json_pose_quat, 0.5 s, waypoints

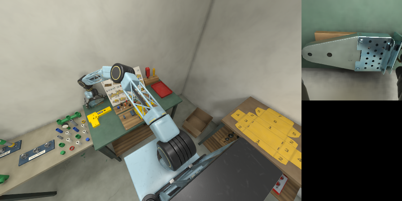R 895 319 26, 5 6 -100, -7 100 6, 152, tips 0 -99 172, 30 97 175, 0 97 175, -30 97 175. Base. Camera 6 165 875, 55 -32 -77, -51 -86 0
{"arm": {"position": [0.895, 0.319, 0.026], "rotation": [0.027, -0.035, 0.999, 0.030], "gripper": 0.152, "thumb": [0.000, -0.099, 0.172], "index": [0.030, 0.097, 0.175], "middle": [0.000, 0.097, 0.175], "ring": [-0.030, 0.097, 0.175]}, "base": [0.000, 0.000, 0.000]}

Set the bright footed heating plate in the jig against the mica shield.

{"arm": {"position": [0.895, 0.316, 0.027], "rotation": [0.018, -0.035, 0.999, 0.031], "thumb": [0.000, -0.100, 0.172], "index": [0.030, 0.098, 0.174]}}
